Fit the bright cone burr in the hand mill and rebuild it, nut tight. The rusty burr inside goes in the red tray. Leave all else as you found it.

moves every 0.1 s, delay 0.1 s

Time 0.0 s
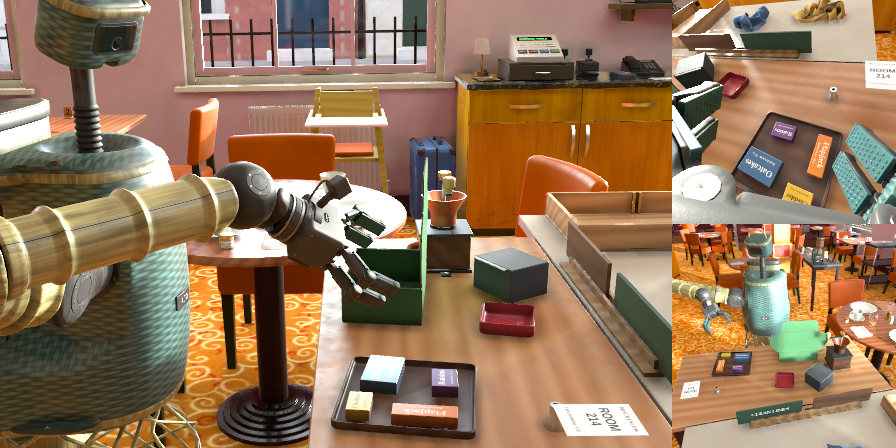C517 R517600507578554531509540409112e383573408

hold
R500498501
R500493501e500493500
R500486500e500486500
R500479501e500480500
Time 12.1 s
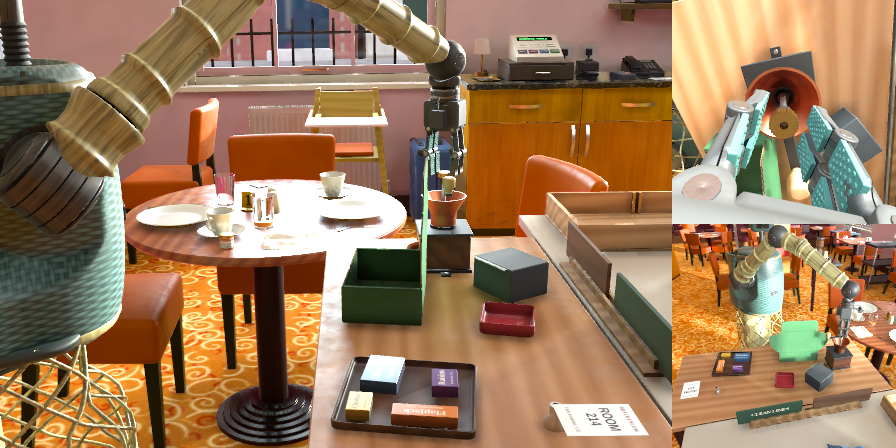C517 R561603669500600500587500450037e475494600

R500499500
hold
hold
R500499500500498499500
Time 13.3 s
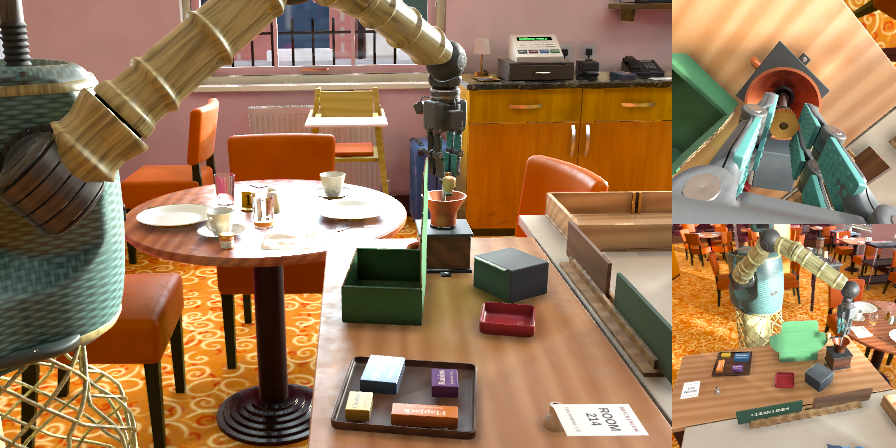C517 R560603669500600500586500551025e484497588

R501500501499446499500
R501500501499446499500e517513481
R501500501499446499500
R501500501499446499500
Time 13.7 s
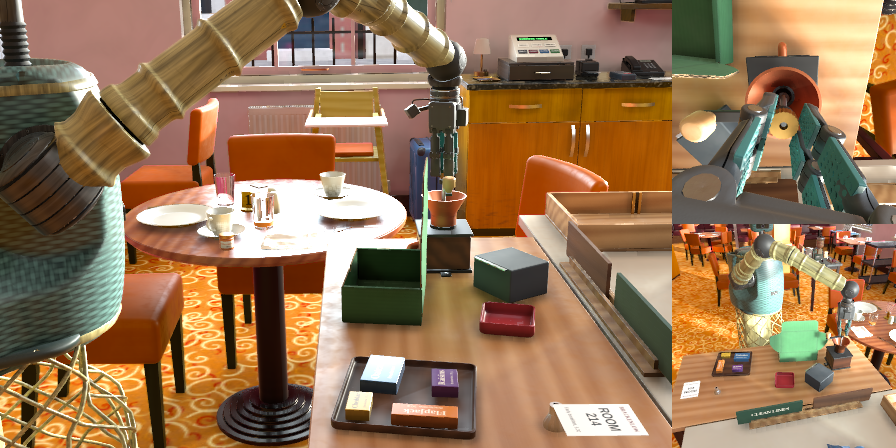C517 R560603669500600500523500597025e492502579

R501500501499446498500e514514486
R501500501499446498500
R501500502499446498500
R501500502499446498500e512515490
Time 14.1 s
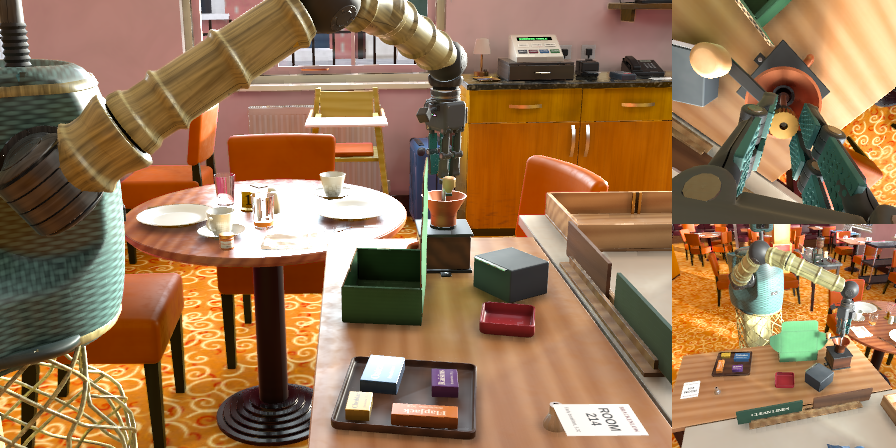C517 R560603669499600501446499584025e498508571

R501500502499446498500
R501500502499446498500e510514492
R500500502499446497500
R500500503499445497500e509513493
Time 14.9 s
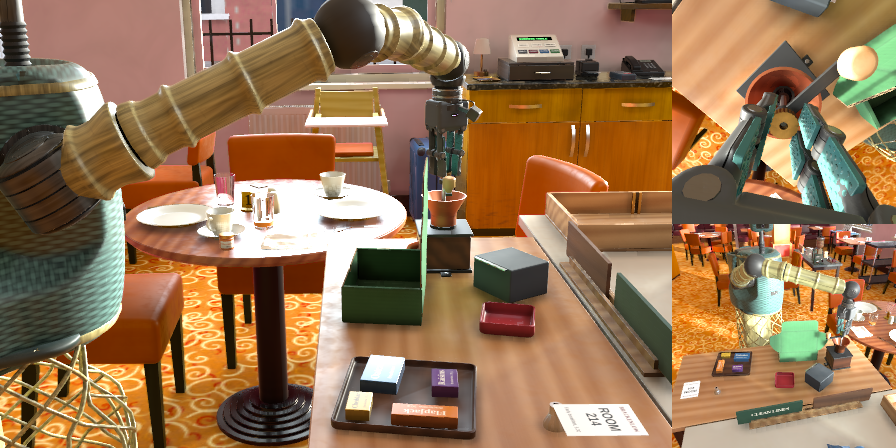C517 R561602668498600499418498442025e507522564

R499500502501446497500
R499500502501446498500e506512492
R498500502501445498500
R498500502501445499500e506512492
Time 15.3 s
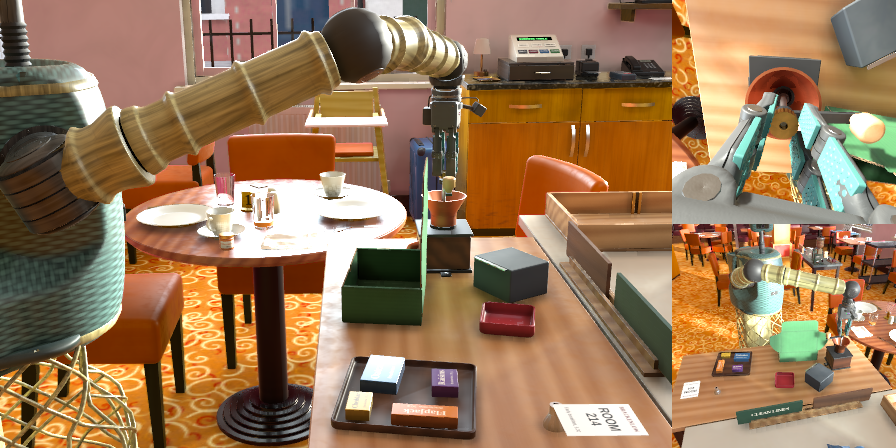C517 R561602669500600499485499401025e510527562

R498500501501446499500
R498500501500448499500e505511494
R499501501500456500500
R499501501500467500500
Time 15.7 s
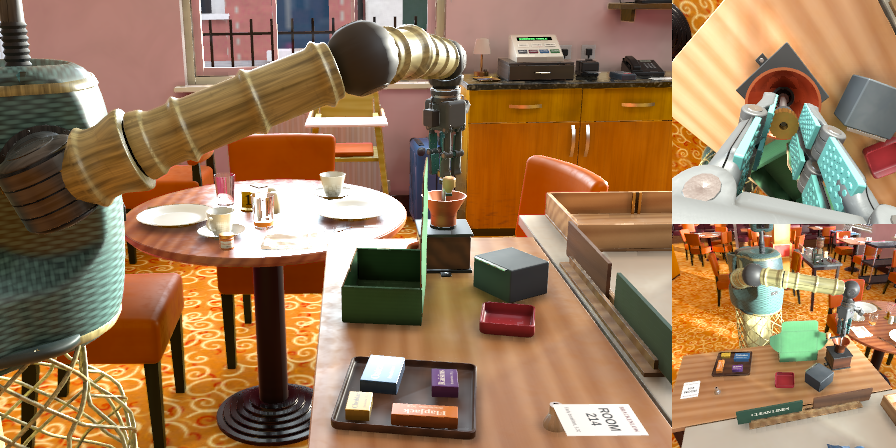C517 R561602669500600500559499419025e512532560

R499501501500482500500
R499501501500494500500
hold
R499501500500500500500
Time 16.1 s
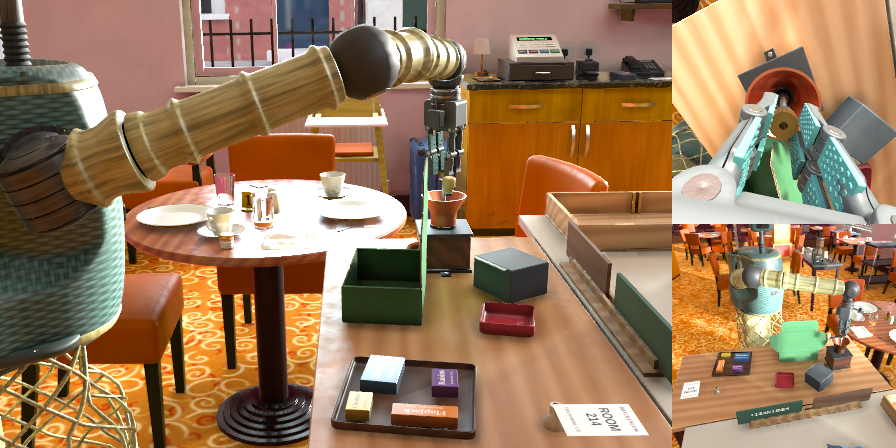C517 R561602669500600500576500435025e513534559

R499501500500500500512
R499500500
hold
hold
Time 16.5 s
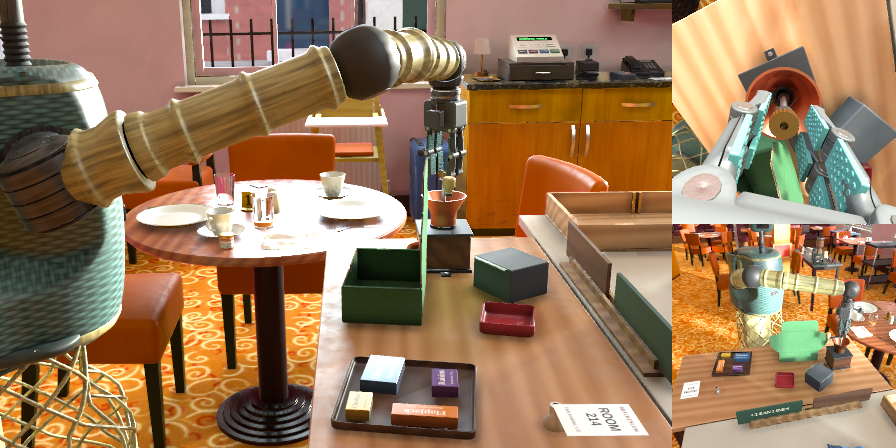C517 R561602669500600500576500435038e513534559

R499499501500502500500
R500500501500512500500e500501500
R500500500500525500500
R500500500501538500500
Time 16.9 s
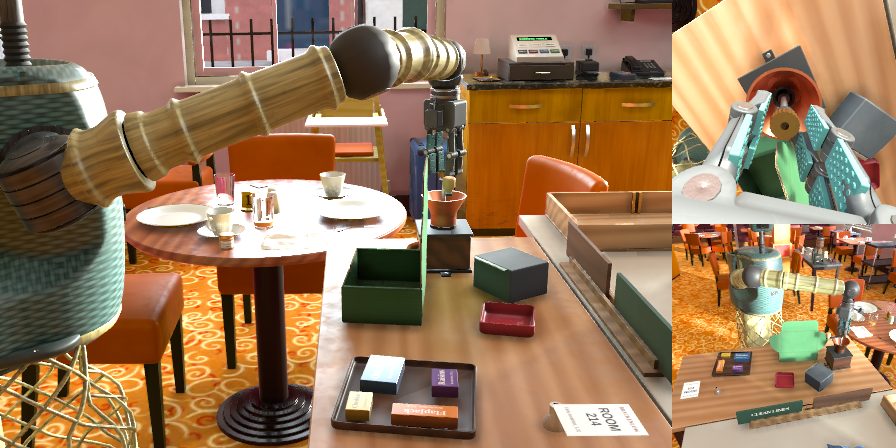C517 R561602669500600500567500426037e513534559

R499499500501547500500e496490502
R499499500501552500500
R500500500501554500500e495488504
R500499500501554500500
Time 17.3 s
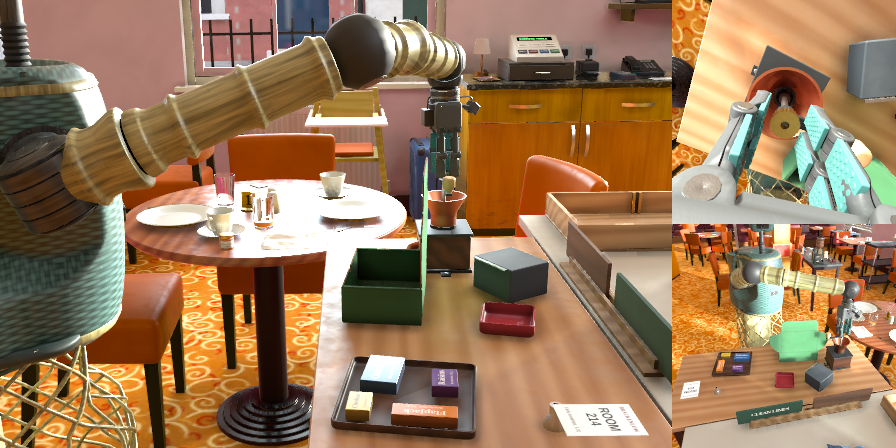C517 R561602669501600500504500400037e511529560

R499499500501554501500e495489505
R500499500501554501500
R500501500500553500500e494489506
R500499501500554500500
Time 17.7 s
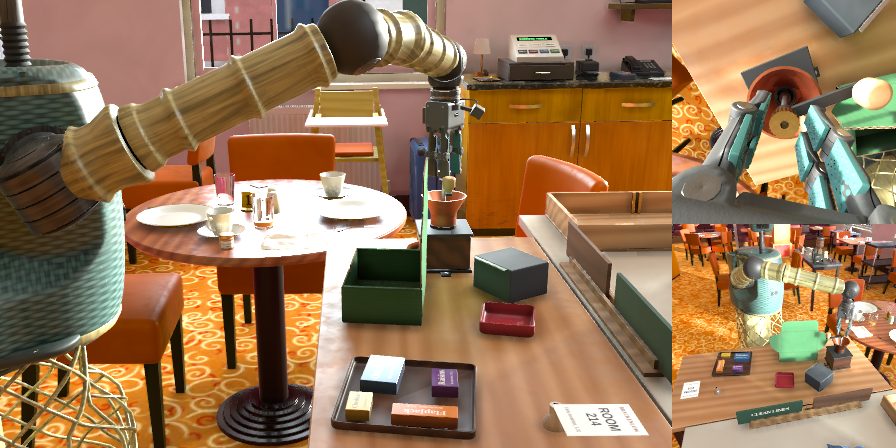C517 R561603669500600500430500428037e509524562

R499499501501554500500
R500499499501554500500e491485506
R500499500501554500500
R500500500501554500500e491486508
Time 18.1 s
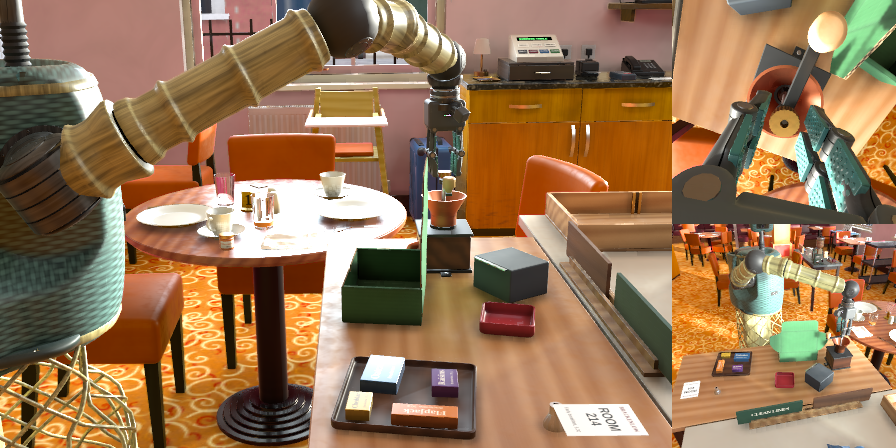C517 R561602669501600500400501501037e505518565

R500499500501554500500
R499500500501554501500
R500499500501554501500e488486511
R500500500501554500500
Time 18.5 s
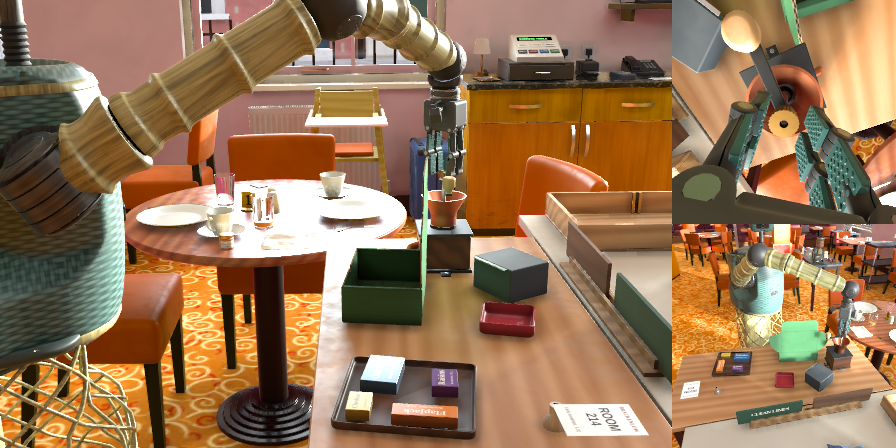C517 R561603669500600500431500573037e501511569

R500499500501554500500e488486513
R499499500501555500500
R499499501501554500500e486487516
R500500500501553500500
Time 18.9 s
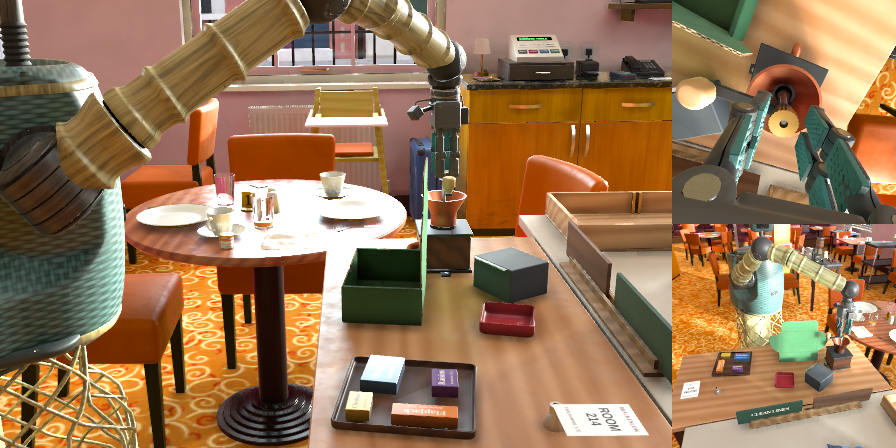C517 R561603669501600500506500600037e495505575

R500500500501553501500
R500499500501554501500e484488519
R500499500500554500500
R499499500501554500500e482489520
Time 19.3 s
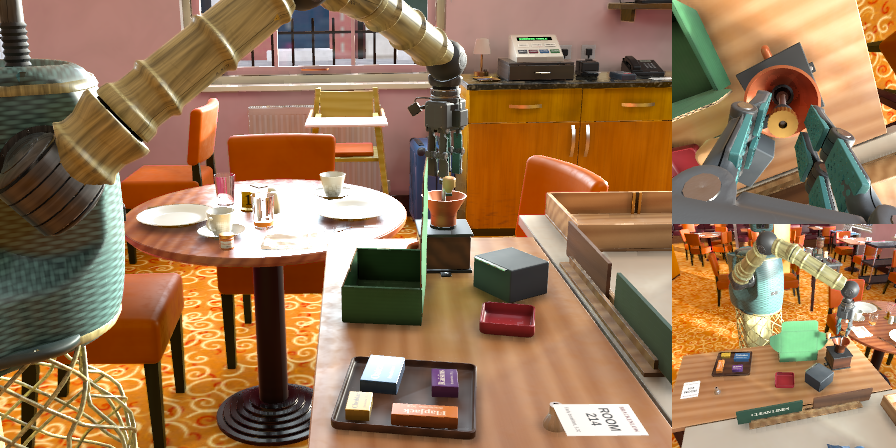C517 R561602669500600500576500565037e488500583

R499500501501554500500
R500499500501553500500e482493521
R500500500501553500500
R500500500501545500500
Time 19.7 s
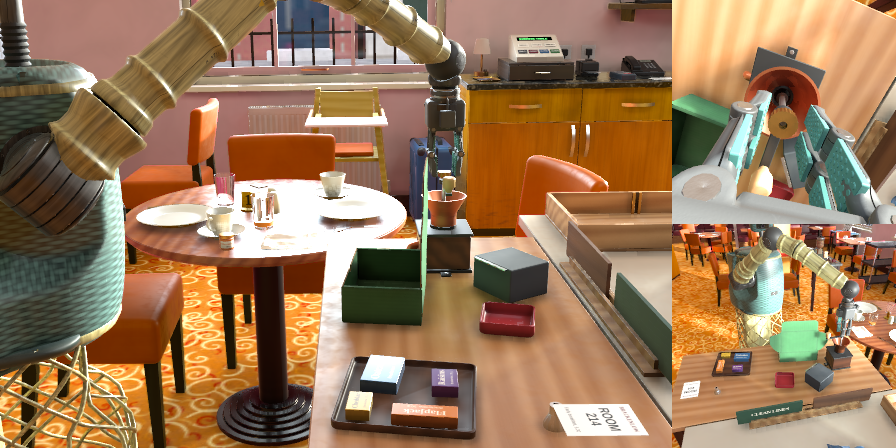C517 R561603669500600500600500491037e481496592

R500499500500534500500e489497515
R499499500500519500500
R500500499500507500500
hold
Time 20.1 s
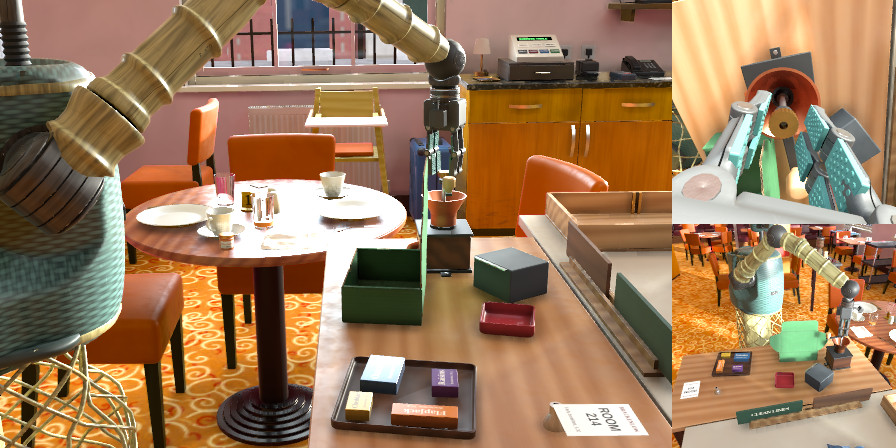C517 R561602669501600500587500450037e476494598

R500500500500500500482
hold
hold
R500500500
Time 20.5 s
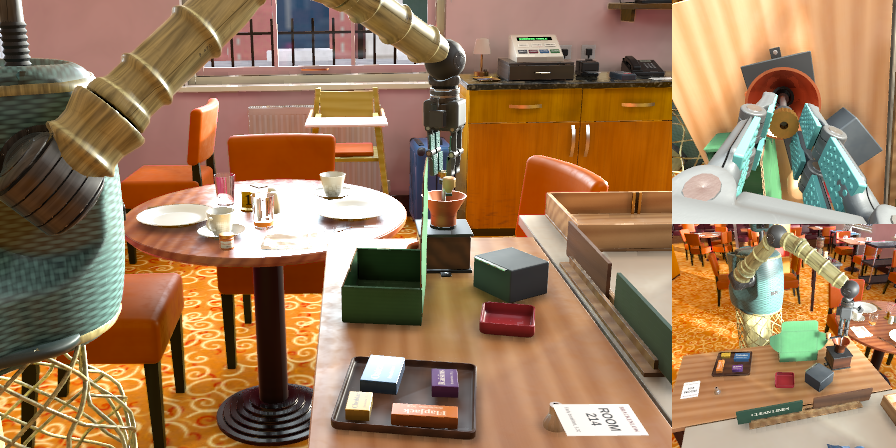C517 R561603669501600500587500450026e475494599

R500500500500498500500
R500500500500488500500
R500500500499476500490
R500500500499463500500
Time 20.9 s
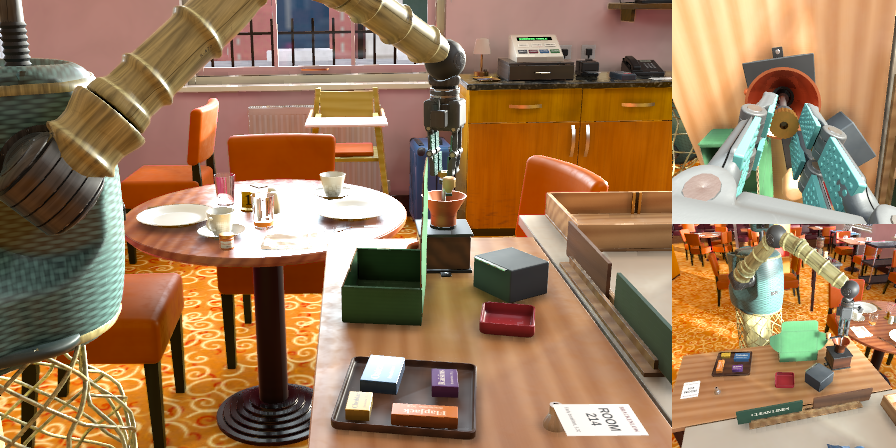C517 R561603669500600500592500461026e476494598

R500500500499452500500e518506478
R500500500499447499500
R501500500499447499500
R501500500499446499500e519510478
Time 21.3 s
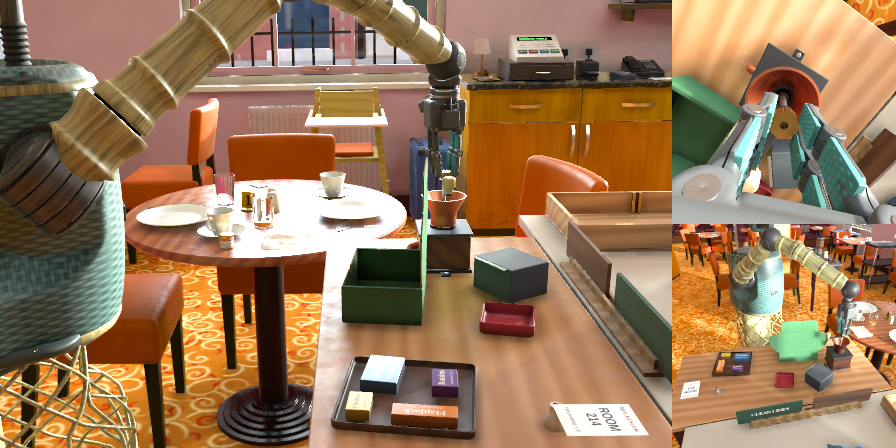C517 R560602669500600500595500530026e483496589

R501500500499446499500
R501500500499446499500
R501500501499446499500e517513481
R501500501499446499500
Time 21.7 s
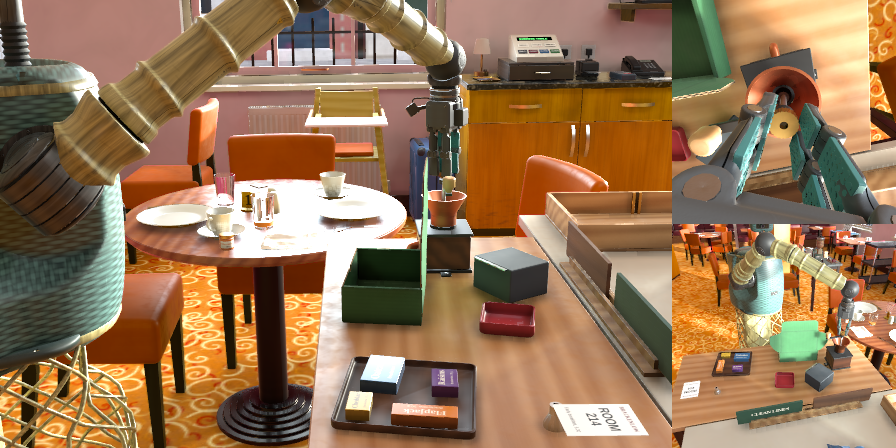C517 R560602669500600500544500590026e490501581

R501500501499446499500
R501500501499446499500e515515486
R501501501498446499500
R501501501498446499500e513517489
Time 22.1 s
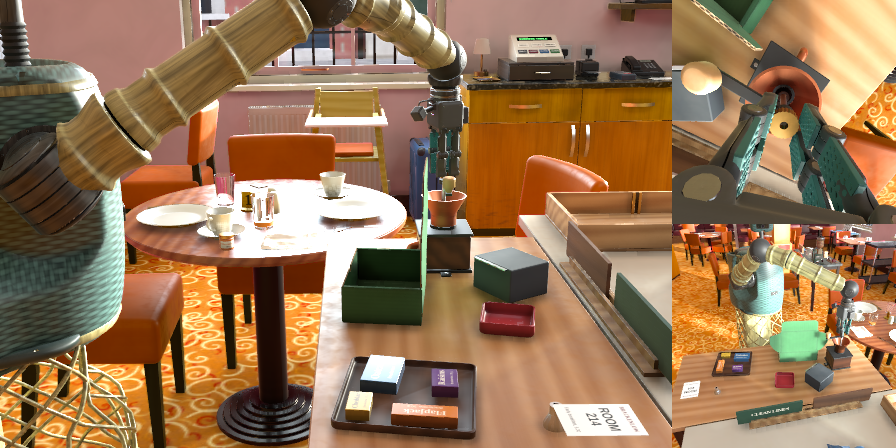C517 R560602669500600501466499594026e497507572

R501501502498446498500
R501501502498446498500e511515492
R500501502498446498500
R500501502499446497500e509513493
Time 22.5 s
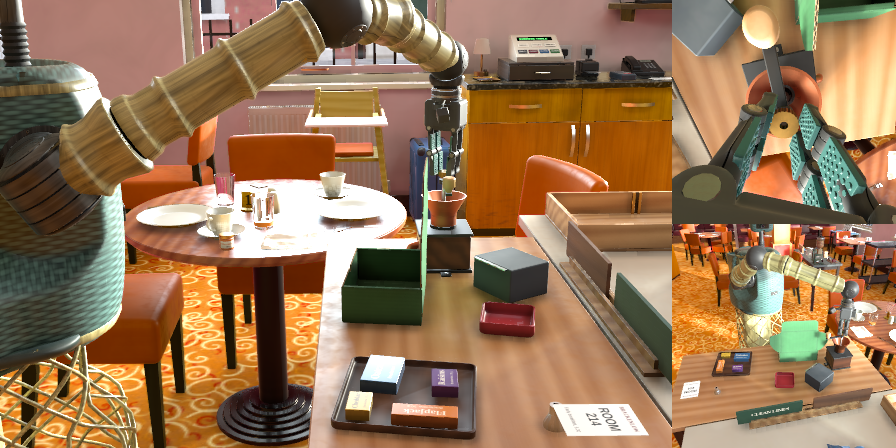C517 R561602668499600501408498540026e503514567

R500501502499445497500
R500501502499445497500e508513494
R499501502500446497500
R499501502500446497500e507512493
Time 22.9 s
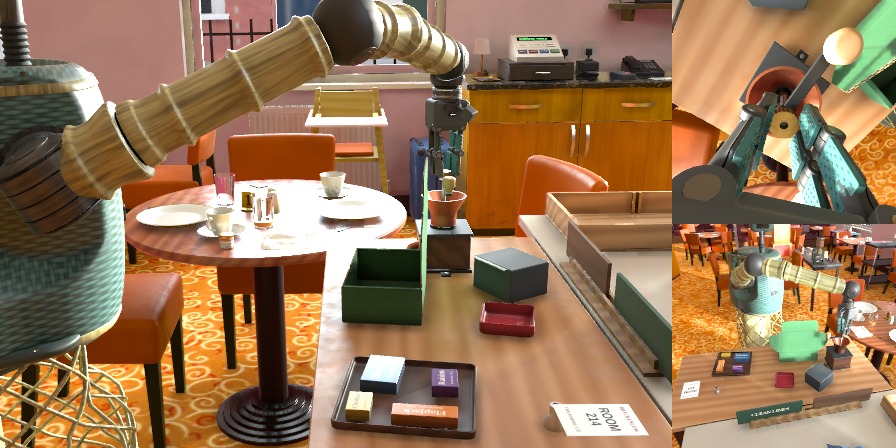C517 R561602669498600500408498461026e507521564

R499501502500446497500
R499501502501446498500e506511493
R499501502501446498500e507513492
R499501502501446499500
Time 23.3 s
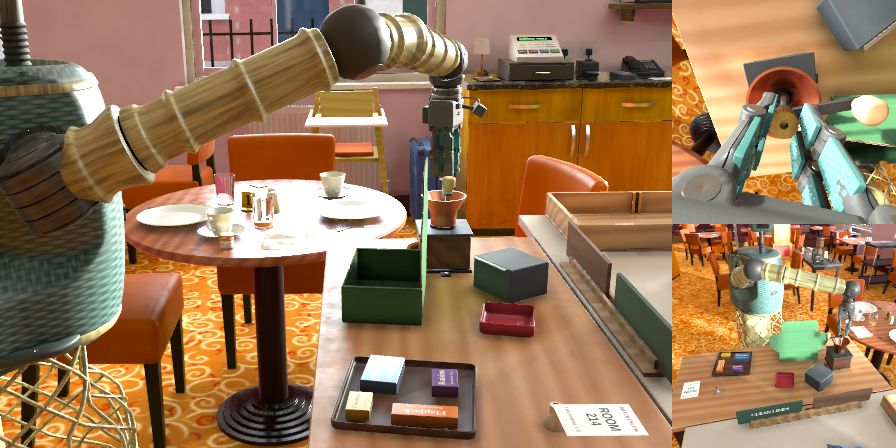C517 R561602669499600499464499407026e509526562

R499501501501446499500e506512493
R499501501500447499500
R499501501500448499500e505511495
R499501501500455499500
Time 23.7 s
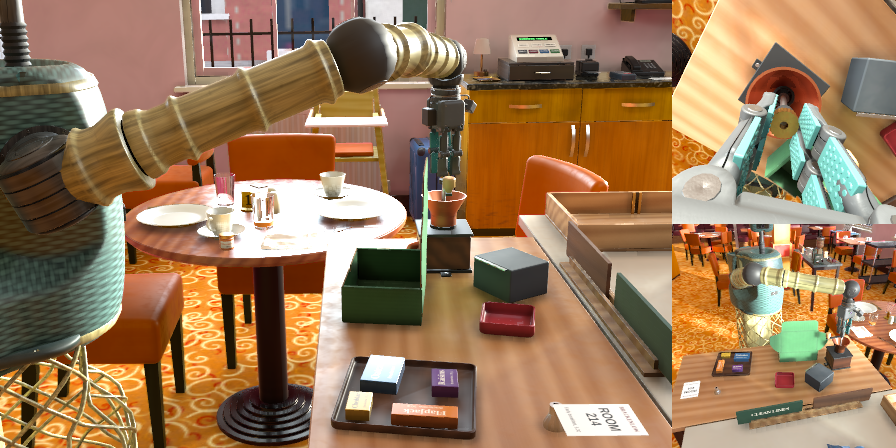C517 R561602669500600499542499409025e512531560

R499501501500465499500
R499501501500479499500e502505498
hold
hold
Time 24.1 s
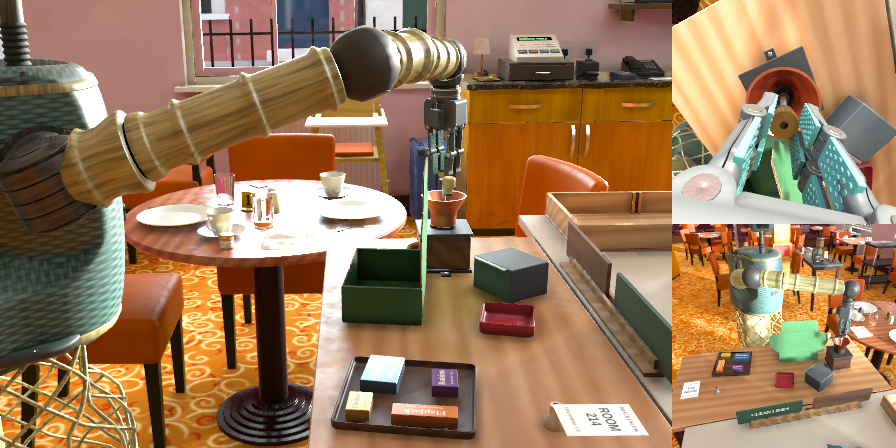C517 R561602669500600500576500435025e513534559

R499501501500500500512
hold
R499500501
hold
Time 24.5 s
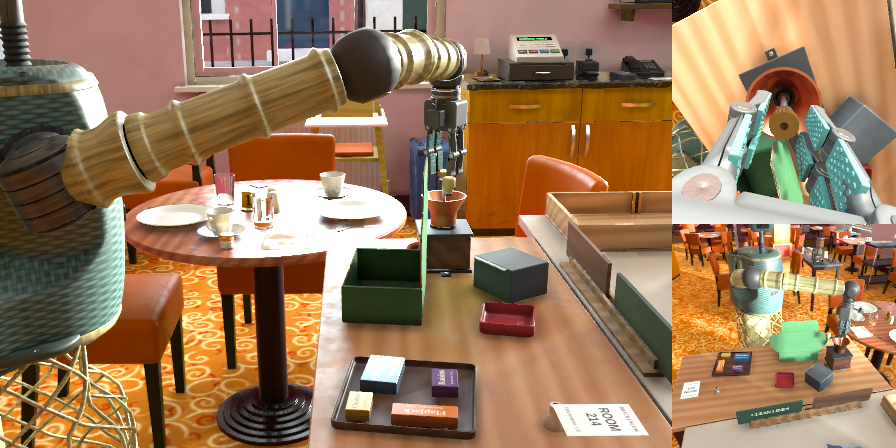C517 R561602669500600500576500436038e513535559

R499499500500501499500
R500500500500510499500
R500500500500523500500
R500499500501536500500e498494502
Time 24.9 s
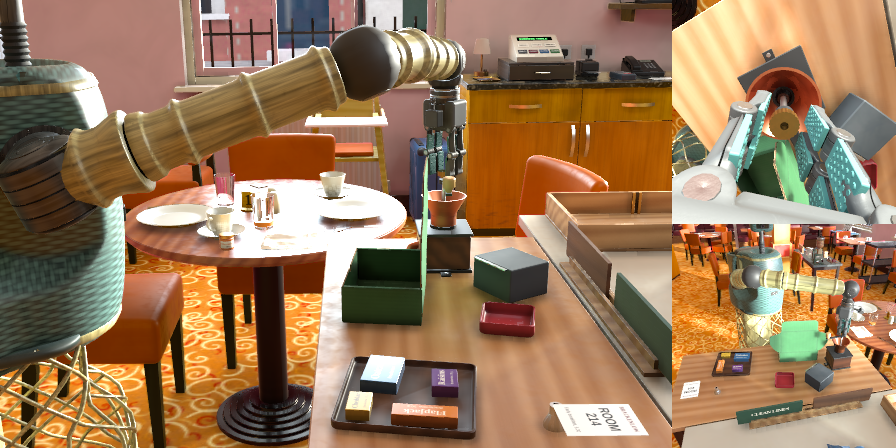C517 R561602669501600500569499428038e513534559

R499499501501546500500
R500500500501551501500e496490503
R500499500501553500500
R499500500501553500500e495489503
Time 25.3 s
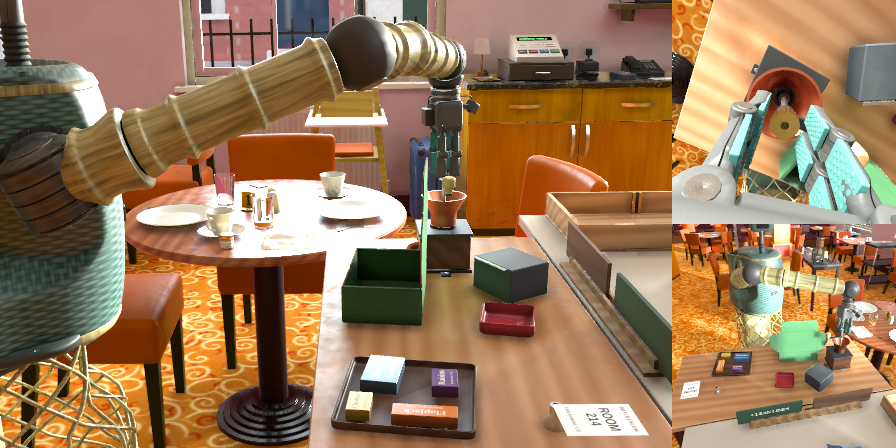C517 R561602669500600500508500400038e511530560

R499500500501554500500
R500500500501555500500e494488505
R500499501501555501500
R499499500501554501500e494487506
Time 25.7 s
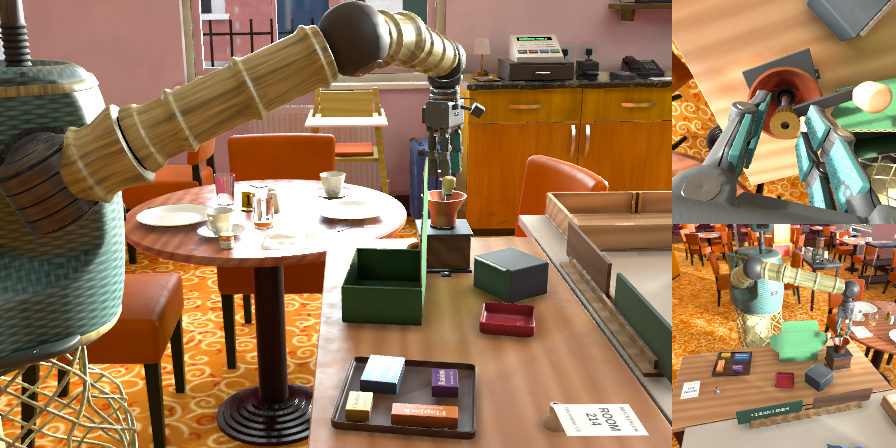C517 R561602669501600500433501426038e509525562

R500499500501554500500
R500500500501554500500e492486507
R500499500501554500500
R500500500500554501500e490486510
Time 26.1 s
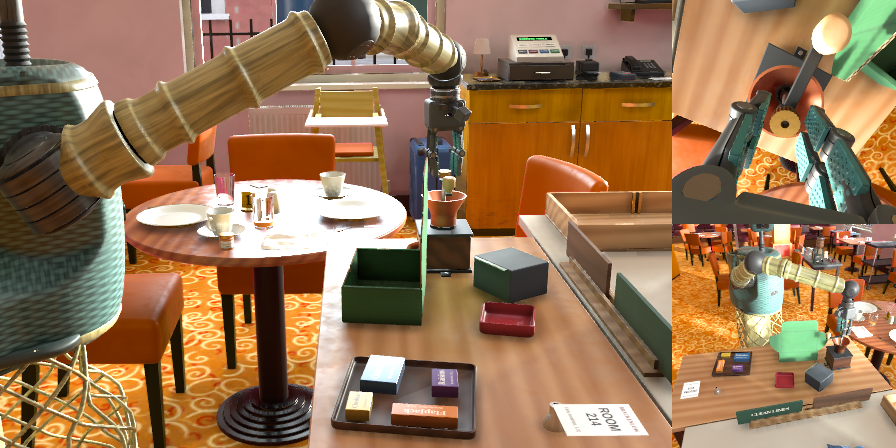C517 R561602669501600500400501497038e506519564

R500499501501554501500
R499500500501553500500e490486509
R499499500501554500500
R500499500501554500500e489486511
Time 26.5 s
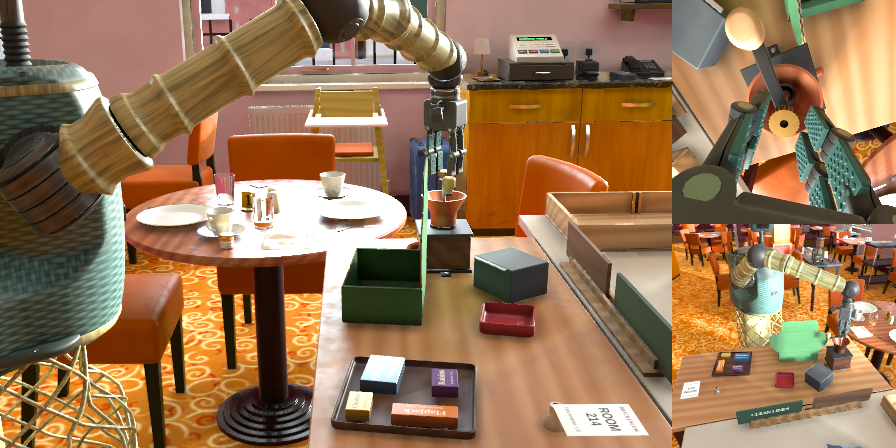C517 R561602669501600500428500570038e501512569

R500499501501554500500
R499500500501554501500
R499499500501554501500e486487515
R500499500500554500500
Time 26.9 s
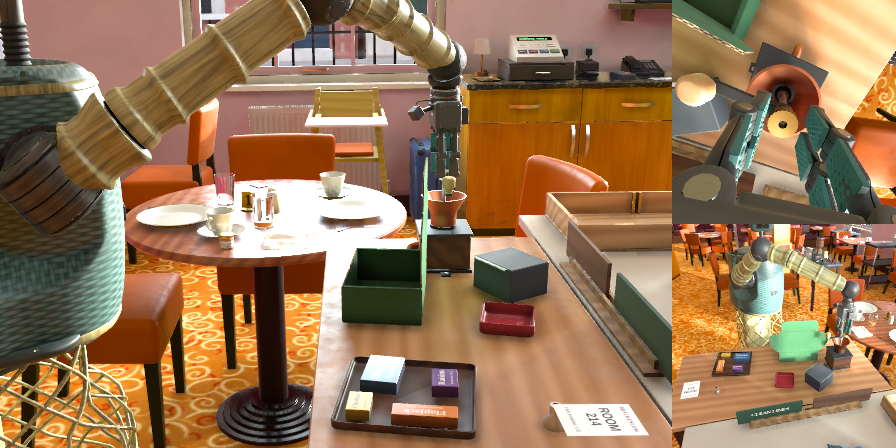C517 R561602669500600500501500600038e496506574

R500500500501554500500e485487517
R500499500501554500500
R500499500501554500500e484489518
R500499500501554500500
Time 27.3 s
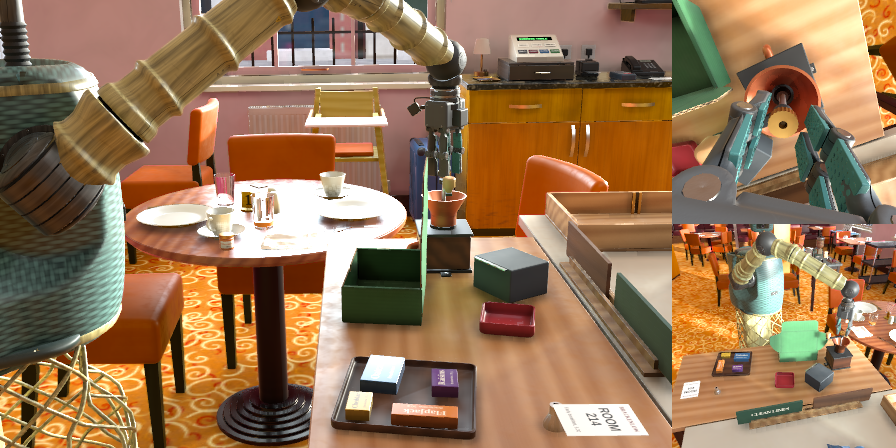C517 R561602669501600500573500569038e489500582

R500500500501554500500
R499500501501554500500e482492522
R499499501501553500500
R500500499501547500500
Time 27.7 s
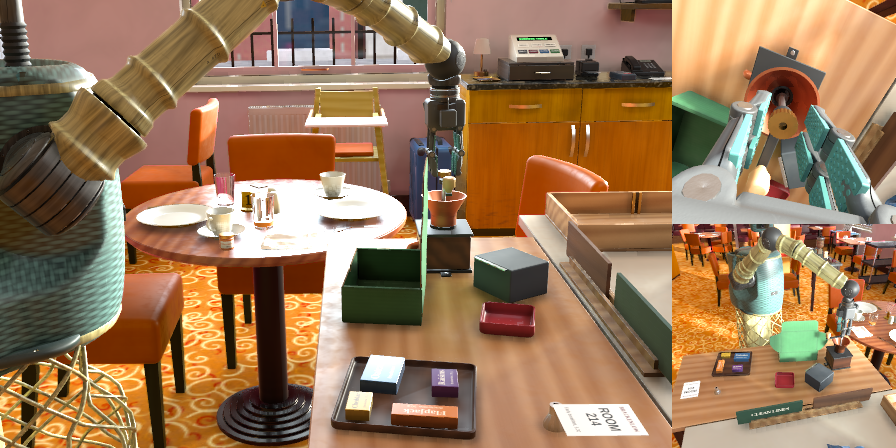C517 R561602669501600500600499494038e482496591

R500500500501537500500
R499500500500522500500
R500500500500508500500
hold
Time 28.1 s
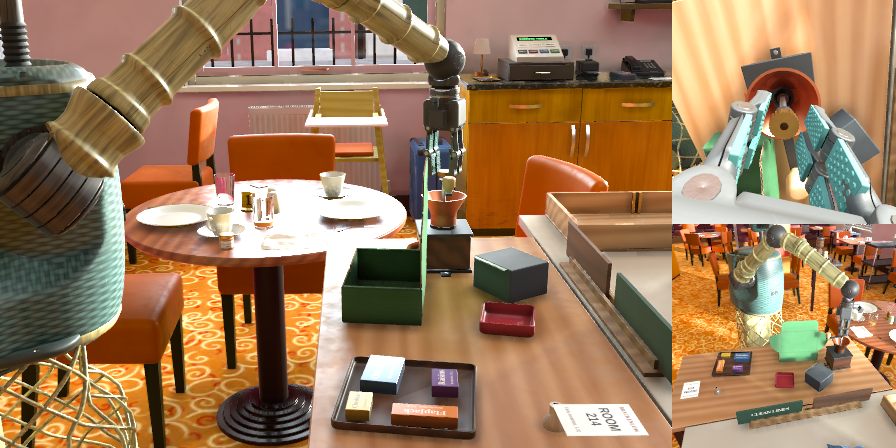C517 R561602669501600500587499451038e475494598

R500500500500500500482
hold
hold
hold
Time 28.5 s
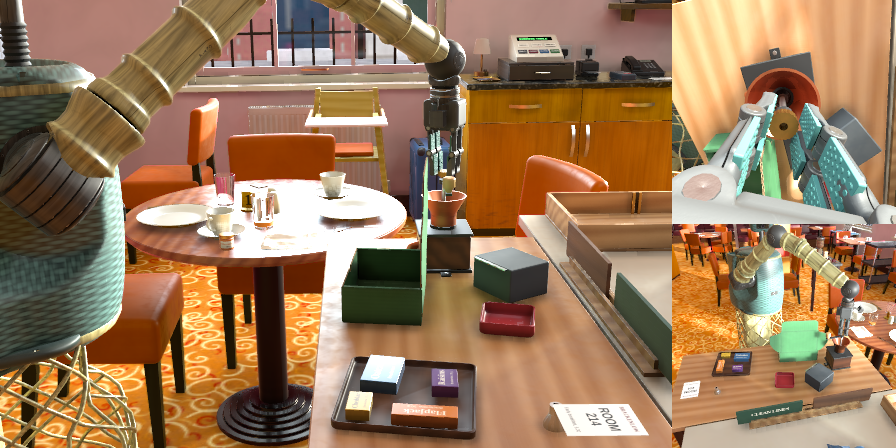C517 R561602669501600500587499450026e475494598

hold
R500500500500491500500e506501493
R500500500499479500490
R500500499499465500500
